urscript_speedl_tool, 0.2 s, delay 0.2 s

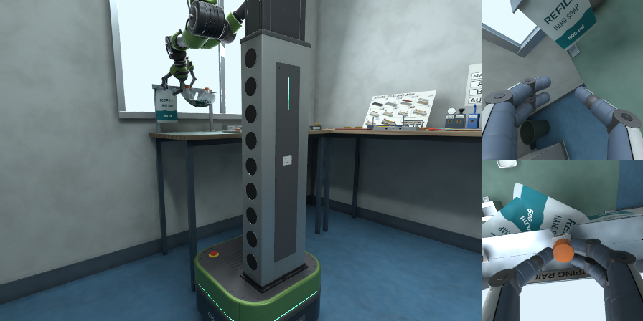R -331 -248 1552, 0 100 0, -83 0 -56, 19, tips 0 -19 145, 12 18 146, -12 16 145. L -363 -182 1283, -56 66 49, 80 59 11, 32, tips 0 25 146, 12 -24 147, -12 -24 147. Base. Camera 864, 0 15 99, 100 1 0

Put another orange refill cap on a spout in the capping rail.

speedl(in_tool([-0.002, 0.003, 0.001, -0.01, 0.01, -1.69]), a=5) # right
rq_move(199) # right
set_thumb([0.000, -0.007, 0.001]) # right
set_index([0.000, 0.008, 0.000]) # right
set_middle([0.000, 0.008, 0.000]) # right
speedl(in_tool([0.000, 0.000, 0.000, 0.00, 0.00, 0.00]), a=5) # left
rq_move(192) # left
set_thumb([0.000, 0.000, 0.000]) # left
set_index([0.000, 0.000, 0.000]) # left
set_middle([0.000, 0.000, 0.000]) # left
set_base([0.000, 0.000, 0.00])
